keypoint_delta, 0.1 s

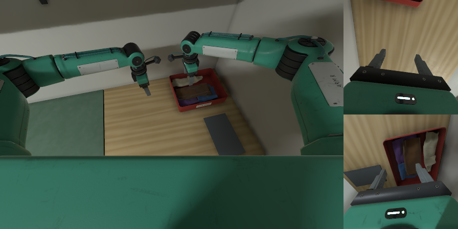R 93 553 558, 5 100 6, -24 -5 97, 80. L -132 557 489, 10 99 7, 25 5 -97, 80. Base. Head 0 60. Camera 815, 0 87 50, 100 0 0

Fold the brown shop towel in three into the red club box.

R477495476500498490497501502 L473495474501500489497502503 B500500500 E500500
